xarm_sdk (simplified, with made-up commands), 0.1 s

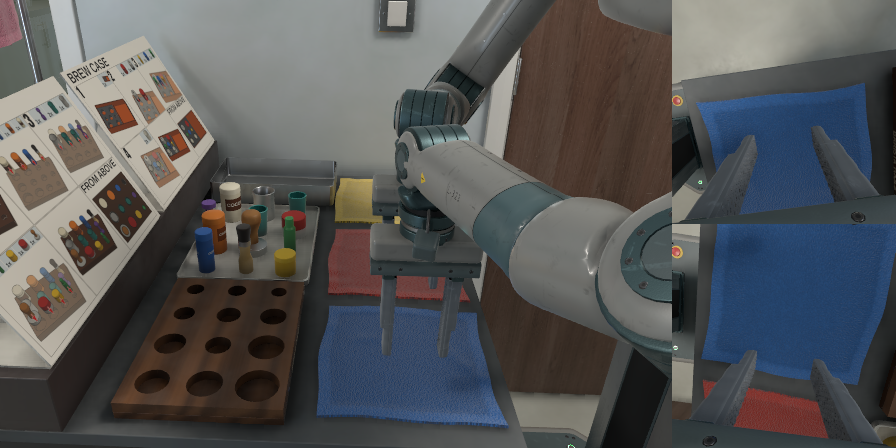R 373 25 98, 0 0 -100, 100 -1 0, 61. L 380 185 99, 0 0 -100, 100 0 0, 62. Base. Camera 473 767 571, 2 -89 -46, -100 -3 1
right.set_servo_cartesian([373.0, 25.4, 98.5, 179.8, 0.1, 89.7])
right.set_gripper_position(406)
left.set_servo_cartesian([380.2, 185.1, 98.9, 179.7, 0.0, 89.8])
left.set_gripper_position(410)
base.move(0.0, 0.0, 0.0)

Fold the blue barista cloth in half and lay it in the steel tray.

right.set_servo_cartesian([373.0, 24.4, 92.7, 179.8, 0.1, 89.7])
left.set_servo_cartesian([380.7, 185.0, 93.0, 179.8, 0.0, 89.8])
base.move(0.0, 0.2, 0.0)
